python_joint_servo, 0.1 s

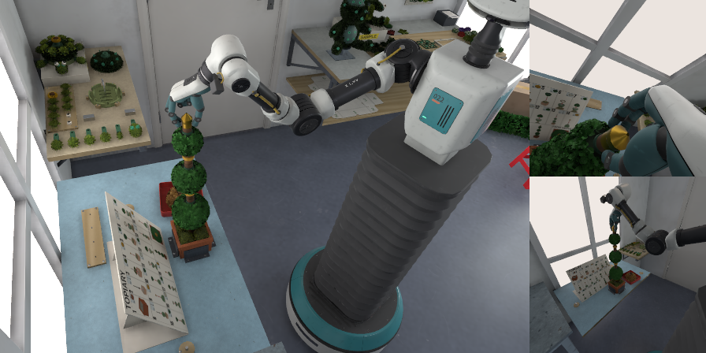R joints 57 19 77 -7 -103 26, 589 -442 565, -1 0 -100, 73 -68 -1, 28, tips 14 25 125, 24 68 126, 6 69 125, -10 41 58, -22 40 52. Torso joints 455. Base. Camera 1036 241 1197, -53 -46 -71, -73 68 11
arm.servo_j([1.003, 0.335, 1.337, -0.127, -1.793, 0.452])
arm.gripper.move(0.028)
arm.move_thumb(0.014, 0.025, 0.125)
arm.move_index(0.024, 0.068, 0.126)
arm.move_middle(0.006, 0.069, 0.125)
arm.move_ring(-0.010, 0.041, 0.058)
arm.move_little(-0.022, 0.040, 0.052)
torso.move(0.455)
base.move(0.000, 0.000, 0.000)

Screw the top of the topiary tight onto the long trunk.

arm.servo_j([0.973, 0.476, 1.408, 0.328, -1.757, 0.067])
arm.move_thumb(0.015, 0.025, 0.125)
arm.move_ring(-0.010, 0.040, 0.062)
arm.move_little(-0.022, 0.039, 0.056)
